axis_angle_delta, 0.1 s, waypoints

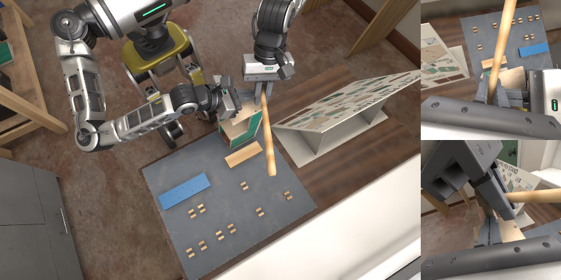R 458 102 263, 25 88 -41, 96 -27 0, 1. L 493 98 289, 29 -21 -93, -54 -84 2, 12. Base. Camera 686 -159 806, -32 15 -94, 56 83 -6

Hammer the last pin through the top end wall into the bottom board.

right position: 0.1 0.0 -0.7; rotation: -0.88 0.46 -0.10 1.7; gripper: 0.0
left position: -0.1 -0.2 3.6; rotation: 0.23 0.85 0.48 0.8; gripper: 0.3
base: 0.0 0.0 0.0
